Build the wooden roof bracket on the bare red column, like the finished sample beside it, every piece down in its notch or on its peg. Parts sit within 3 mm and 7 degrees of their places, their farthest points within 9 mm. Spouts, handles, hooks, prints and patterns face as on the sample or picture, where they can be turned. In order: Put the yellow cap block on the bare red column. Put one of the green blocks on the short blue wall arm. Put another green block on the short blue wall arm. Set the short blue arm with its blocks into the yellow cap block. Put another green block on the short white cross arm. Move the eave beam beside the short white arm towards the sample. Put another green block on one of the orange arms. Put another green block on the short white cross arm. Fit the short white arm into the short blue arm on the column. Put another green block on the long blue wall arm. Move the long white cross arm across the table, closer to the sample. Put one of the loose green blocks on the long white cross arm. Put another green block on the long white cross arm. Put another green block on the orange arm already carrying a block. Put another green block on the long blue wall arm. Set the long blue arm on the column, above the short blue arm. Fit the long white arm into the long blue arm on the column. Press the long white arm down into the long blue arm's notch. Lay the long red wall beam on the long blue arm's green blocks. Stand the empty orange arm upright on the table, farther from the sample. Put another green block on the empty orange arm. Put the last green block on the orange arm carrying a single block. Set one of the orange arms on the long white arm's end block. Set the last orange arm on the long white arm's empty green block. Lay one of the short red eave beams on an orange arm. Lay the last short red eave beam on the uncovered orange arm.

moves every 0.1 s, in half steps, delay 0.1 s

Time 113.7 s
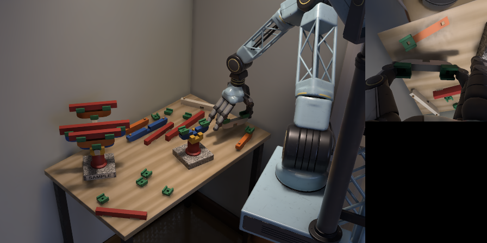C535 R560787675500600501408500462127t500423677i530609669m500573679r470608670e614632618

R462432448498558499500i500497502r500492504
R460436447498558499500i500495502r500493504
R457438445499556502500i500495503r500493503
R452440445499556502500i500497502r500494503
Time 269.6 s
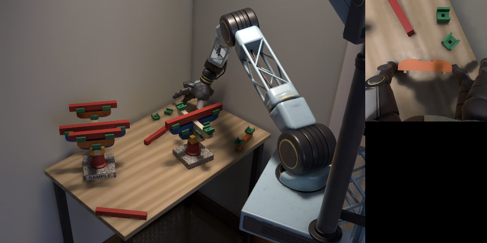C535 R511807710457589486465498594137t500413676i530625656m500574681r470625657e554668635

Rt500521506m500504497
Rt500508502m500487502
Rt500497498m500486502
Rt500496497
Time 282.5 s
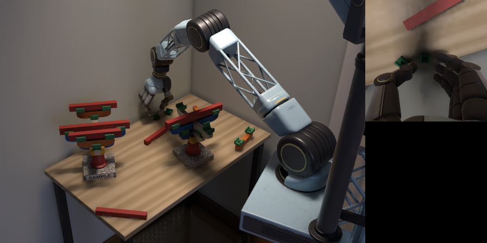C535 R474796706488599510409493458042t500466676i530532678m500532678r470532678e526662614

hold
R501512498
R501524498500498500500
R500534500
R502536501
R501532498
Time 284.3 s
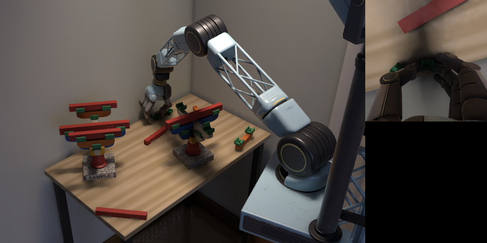C535 R474806706487599510410493457027t500478676i530532678m500529678r470532678e525668616

Rt500516496
Rm500485496
Rt500513496m500483495
hold
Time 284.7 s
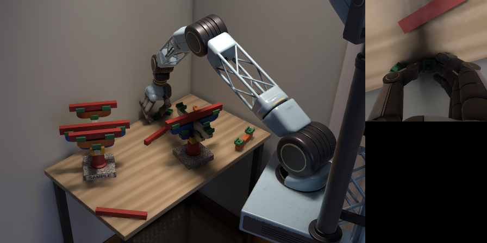C535 R474806706487599510410493457027t500481677i530532678m500532679r470532678e525668616

hold
R503486499
R513470498
R547458497500502500500
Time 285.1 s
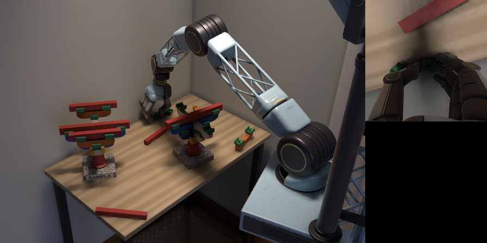C535 R474804706487599510410493457027t500481677i530532678m500532679r470532678e526665615

R582454496500504500500
R610458493500506500500e553430494
R625462491498508499500e560432493
R630468489498508499500e565438496
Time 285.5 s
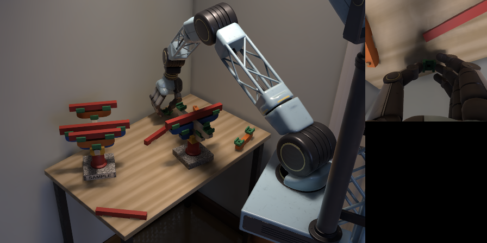C535 R493795705488599511408493461027t500481677i530532678m500532679r470532678e537651614

R631474492498508499500e567444497
R625480491498508499500e562454499
R613488492498508499500e554464501
R582502494
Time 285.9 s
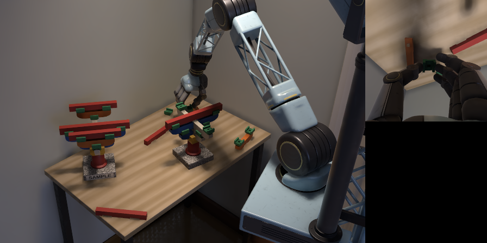C535 R520790703488599511406493466027t500481677i530532678m500532679r470532678e550641614

R549514497
R521518500501502498500
R506512501
hold
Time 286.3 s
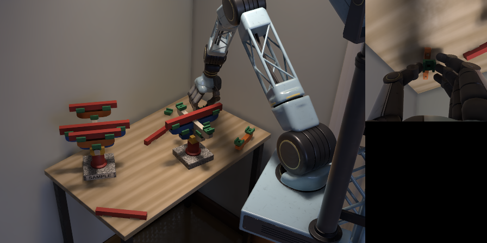C535 R530792702489599512406493468027t500481677i530532678m500532679r470532678e553641616

R500502500
hold
hold
hold
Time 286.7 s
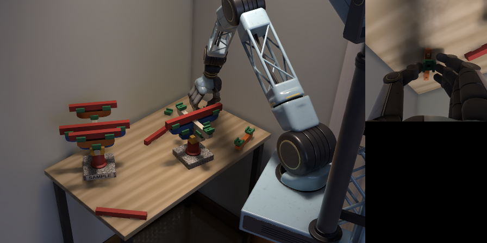C535 R530793702489599512406493468027t500481677i530532678m500532679r470532678e553641616

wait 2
R503504490501500503500
R505510482
R505512482500500504500
R500510487500498504500
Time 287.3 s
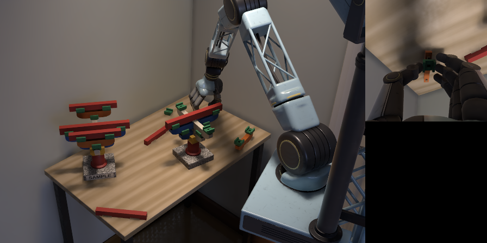C535 R530795699487598512406491468027t500481677i530532678m500532679r470532678e555640616

R503508495
R501508498
R498510499
R500512500
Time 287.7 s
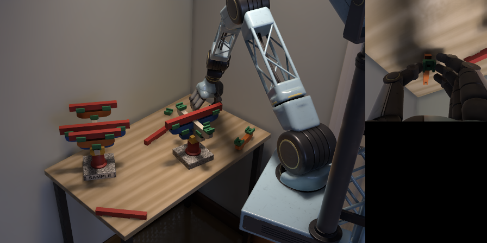C535 R530797699486598512406491467027t500481677i530532678m500532679r470532678e557640617

R500514500
R499516502
R499516502
R500510500
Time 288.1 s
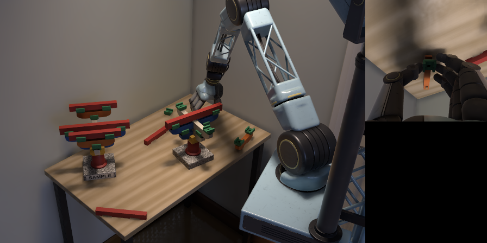C535 R530799699486598512406490467027t500482677i530532678m500532679r470532678e557642619

R500506500
hold
R502498501
R502494501
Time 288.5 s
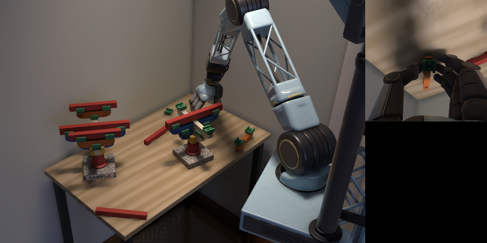C535 R530799699486598512406490467027t500482677i530532678m500532679r470532678e557642619

hold
hold
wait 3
Rt500490499m500509500
Rt500493497m500510500
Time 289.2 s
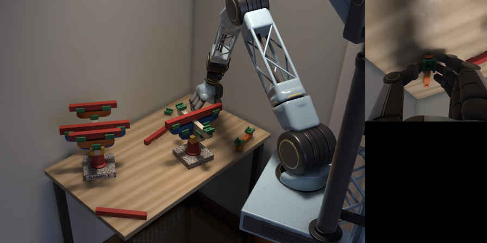C535 R530799699486598512406490467027t500482677i530532678m500532679r470532678e557642618

Rt500493497m500510500
Rt500489499m500510500
Rt500492501m500504499
Rt500495501m500501499
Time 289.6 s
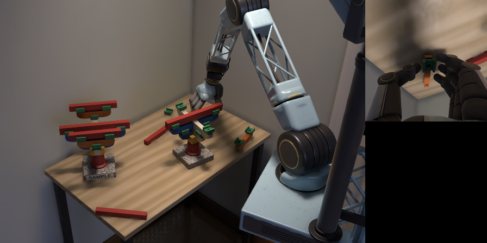C535 R530799699486598512406490467049t500472675i530532678m500544679r470532678e557642618

Rt500499501
Rm500499500
Rm500499500
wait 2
R497488501t500493500i500504500m500493500r500504500
R494476508500498500500t500490500i500507500m500496500r500507500
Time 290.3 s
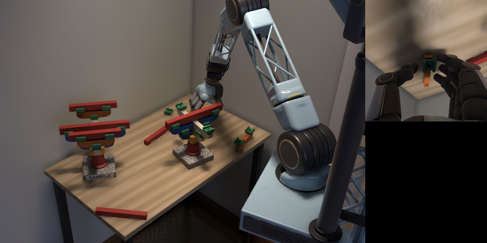C535 R530798699486598512406490467050t500468676i530532678m500542678r470533678e557641618

R482470526500488500500
R466476543501474498500
R449484559501460498500e489536526
R437488568499450497500
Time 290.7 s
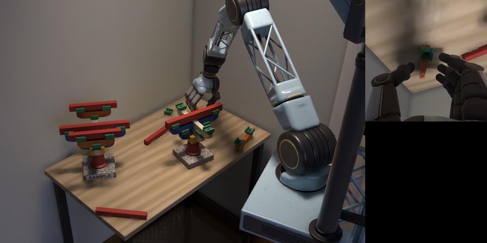C535 R523793707485598510413491451056t500460676i530539678m500539678r470539678e556644620

R426490567498446499500
R421494560500446500500
R417498546503444499500
R409502531503444499500
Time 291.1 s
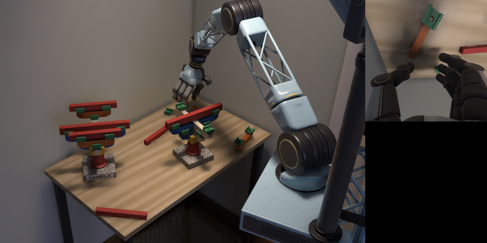C535 R507791720484599502440492420056t500459676i530539678m500539678r470539678e553658629

R412506508502452501500
R422512488502462501500
R443516479502478501500e471520496
R467520478500490500500
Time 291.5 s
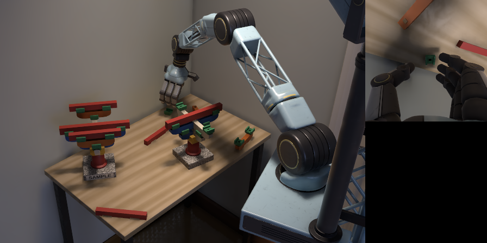C535 R491794719485599498465493407056t500459676i530539678m500539678r470539678e547667631

R485514485
R497508494
hold
R500502500
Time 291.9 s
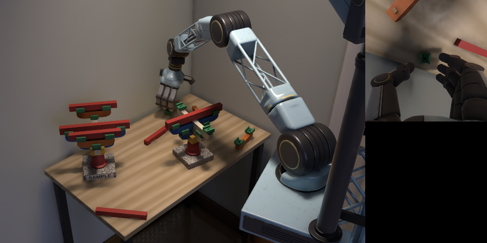C535 R489796717485599498466493406056t500459676i530539678m500539678r470539678e546668631

hold
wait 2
R500512500t500503500i500497500m500496500r500497500
R500524500500502500500t500505500i500495500m500495500r500496500
R500536500m500495500r500495500
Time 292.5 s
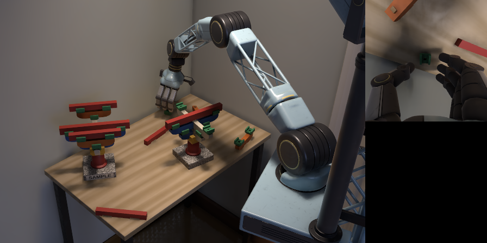C535 R489799717484599498465493406052t500461676i530537678m500536678r470537678e546669632

R500536500t500505500i500495500m500496500r500496500
R500530500t500502499i500499500m500498499r500499500
R502522501t500507499i500497500m500496499r500497500
R502512501t500501500i500499500m500499500r500498500
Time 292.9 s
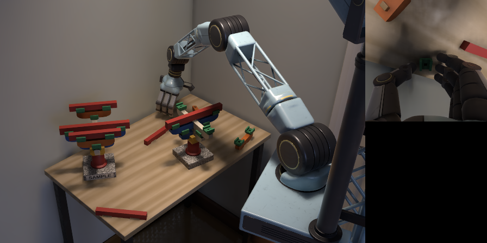C535 R489805717484599498465493407044t500465675i530533678m500532678r470534678e545673633

Rt500503500i500498500m500498500
Rt500499500i500500501m500501500
Rt500499500
Rt500509500m500493500
Rt500513500m500490499
Rt500513500
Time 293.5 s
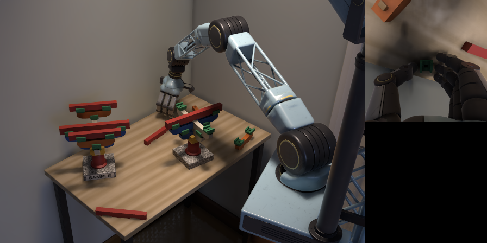C535 R489806717484599498465493407036t500470675i530532679m500529678r470532678e545674633

Rt500514498i500500499m500490498
Rt500515497m500489497
Rt500515497
Rt500515497
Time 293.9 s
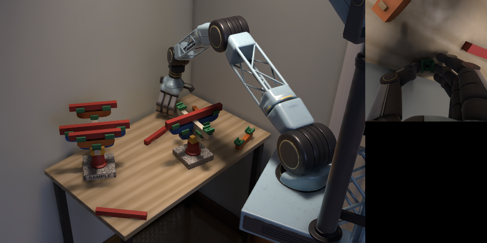C535 R489806717484599498465493407027t500478676i530532678m500529678r470532678e545673633

Rt500515496
Rt500514496m500485496
Rm500483496
hold
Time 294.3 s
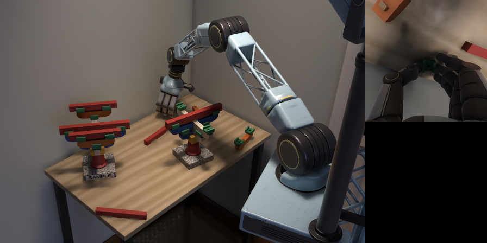C535 R489806717484599498465493407027t500481677i530532678m500531679r470532678e545673633

hold
R500486500
R506470501500504500500
R526456507500516500500
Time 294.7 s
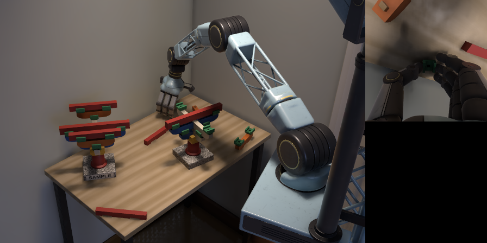C535 R489804717484599498465493407027t500482677i530532678m500532679r470532678e546671633

R546456511500530500500
R566458517500546500500
R577464518500558500500
R580468520500562500500e509458480
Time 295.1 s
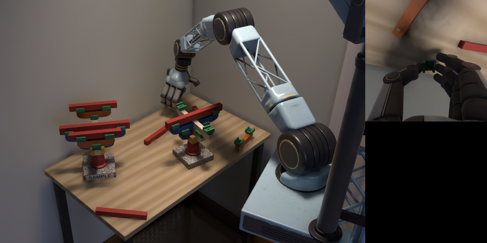C535 R500795720484599503442493419027t500482677i530532678m500532679r470532678e550661630

R578472519498562499500
R570480517498558499500
R562490515499552497500
R543504509501538498500
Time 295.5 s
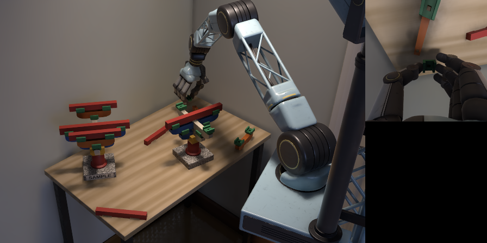C535 R516790724486599508412492453027t500482677i530532678m500532679r470532678e551656626

R524514506501522498500
R512516502
R504512502
R498506499500500500500
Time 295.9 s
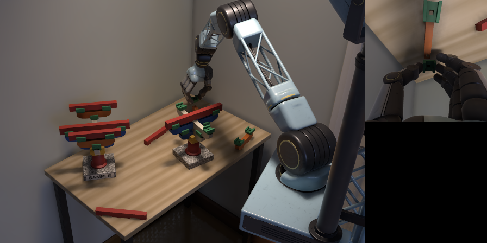C535 R521793726489599510406493466027t500482677i530532678m500532679r470532678e550657627

hold
hold
hold
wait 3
R504504493501500503500
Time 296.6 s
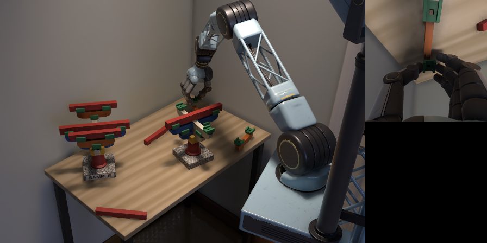C535 R521793726489599510406493466027t500482677i530532678m500532679r470532678e550657627

R508510484
R510510485501500503500
R504510488501500503500
R501508494
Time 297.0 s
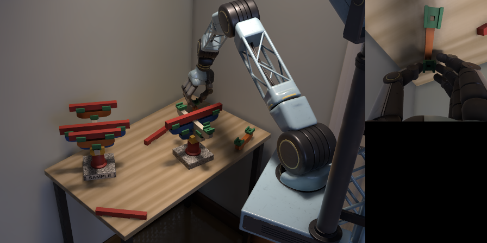C535 R522795723487598511406491466027t500482677i530532678m500532679r470532678e552655627

R501508498
R500510500
R500512500
R501514498
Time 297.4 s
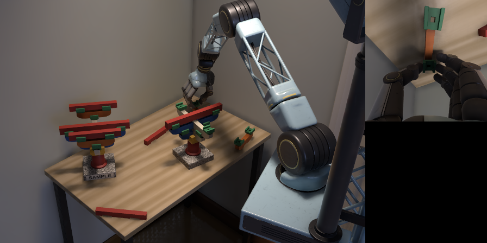C535 R522797723486598511406491466027t500482677i530532678m500532679r470532678e552656627

R501516498
R501514498
R502512496
hold
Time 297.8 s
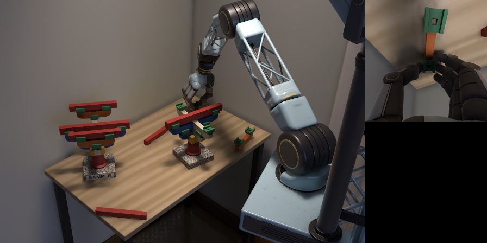C535 R522799723486598511406491466027t500482677i530532678m500532679r470532678e552657628

hold
R501504498
R501500498
hold
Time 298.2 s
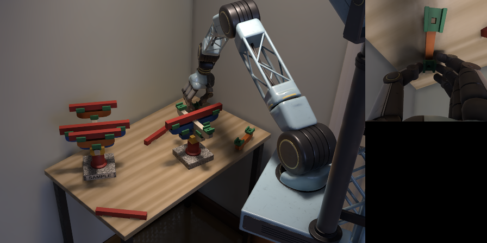C535 R522799722486598511406491466027t500482677i530532678m500532679r470532678e553657628

hold
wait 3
Rt500490499m500510500
Rt500493497
Rt500493497m500510500
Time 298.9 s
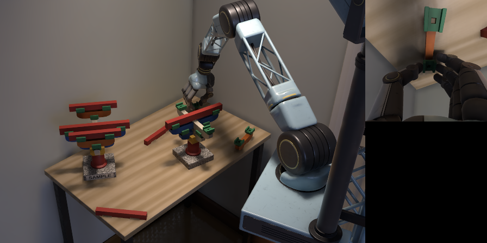C535 R522799722486598511406491466036t500478676i530532678m500537679r470532678e553657628

Rt500489499m500508500
R500498500t500491501m500503499
Rt500494502m500500499
Rt500499501
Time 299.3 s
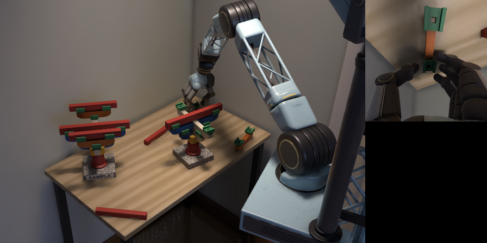C535 R522799722486598511406491466050t500469675i530532678m500543678r470532678e552657628

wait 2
Rt500497502i500505501m500502501r500505501
Rt500486505i500521503m500514503r500521503
Rt500460506i500553501m500527503r500553501
Rt500446500i500581483m500539500r500581483
Rt500452496i500569477m500535497r500569477
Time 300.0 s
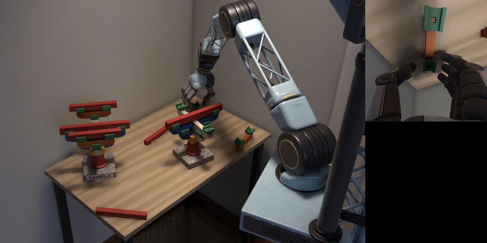C535 R522799722486598511406491466090t500448682i530567682m500561682r470566682e552657628

Ri500534483r500535483
Ri500511492r500515488
Rt500493498i500505496r500508493
Rt500496498m500501499r500507495
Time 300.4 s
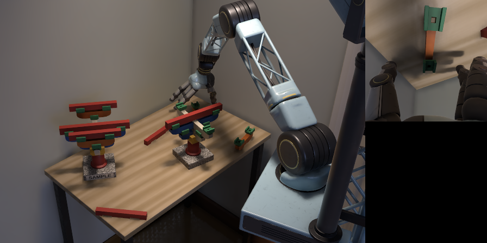C535 R522799722486598511406491466152t500410677i530615665m500590679r470619661e552657628

R499498497500502500500t500502499i500508493m500497499
R500496496498508499500t500505499m500496499
R500492491498520499500m500496500
R499488488497536496500t500504500m500495500e461494475
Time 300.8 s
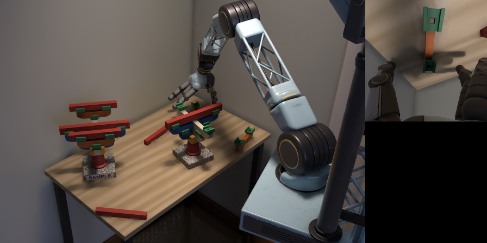C535 R522799722487599511405491470151t500412676i530623658m500586678r470625657e551656627

R500484487496548495500t500501501i500501499m500496501e449496468
R499482484496556495500t500507502i500498501m500487503r500497502e448496466
R502482483495560497500t500502500i500501499m500499500r500500499e451500469
R500484482495560497500t500503501i500501499m500495501r500499501e451504469
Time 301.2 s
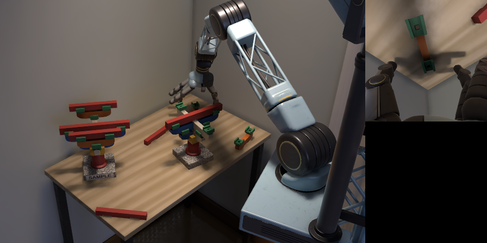C535 R523795719493599511401493507139t500416677i530621660m500578680r470623658e541655620

R500484482493560496500t500508502i500500499m500488502r500495504e453508473
R502484483492560498500t500498499i500504496m500502499r500501499e460508477
R501484485494560499500t500498498m500507498
R501488485494562499500t500496498i500503497
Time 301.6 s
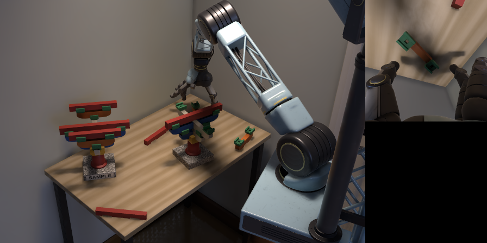C535 R523792715499600508414495550132t500419678i530619662m500574680r470621659e532656615

R501490485493562501500i500503497
R504492484492560503500
R505494487492556503500i500503497
R502498488495548502500
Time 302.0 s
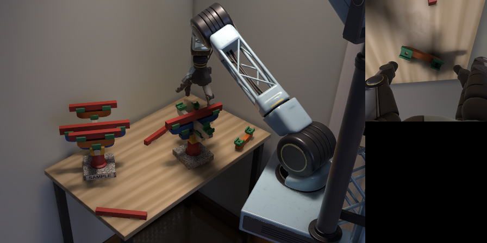C535 R524790712500600503445498583142t500416676i530617663m500582678r470624657e528658612

R500506491497536501500
R503514495497522501500i500505496
R501518498i500506495e492514503
R500514500500502500500
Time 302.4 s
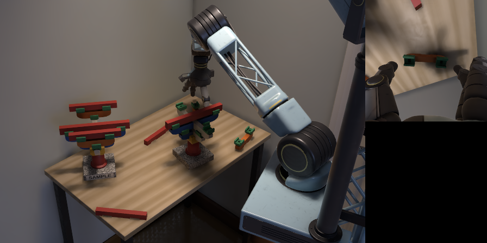C535 R524792710500600500466500594143t500416676i530617664m500582678r470625657e526660612

R498508499i500505496
Ri500505496
Ri500505496
Ri500504496
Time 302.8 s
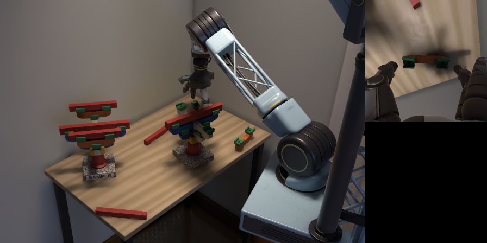C535 R524793710500600500466500594143t500415676i530621660m500582678r470625657e526661613

hold
Ri500503497
Ri500503497
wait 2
R500514500i500503497
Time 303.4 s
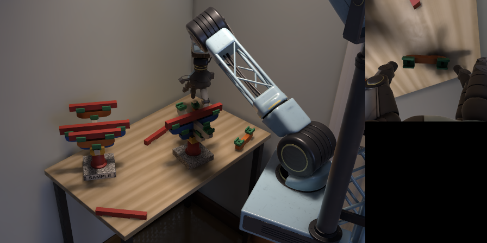C535 R524793710500600500466500594143t500415676i530620661m500582678r470625657e526661612

R500530500
R500542500497500501500i500503497
R500544500i500503497
R502538501
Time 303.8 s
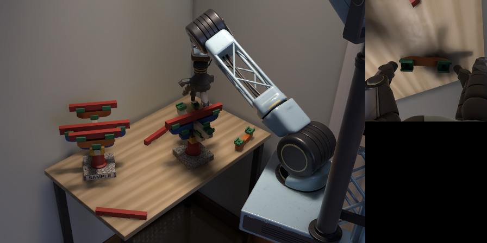C535 R524800710500600499466501594143t500415676i530619662m500582678r470625657e525666616

R502524501i500503497
R500512500i500503497
Ri500503497
hold
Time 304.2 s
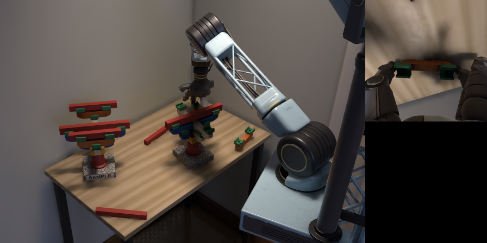C535 R524805710500600499466501594143t500416676i530616664m500582678r470625657e525668617

Ri500505496
Rt500502500i500509492m500499500
Rt500505500m500495500
R501502498t500509500m500492500
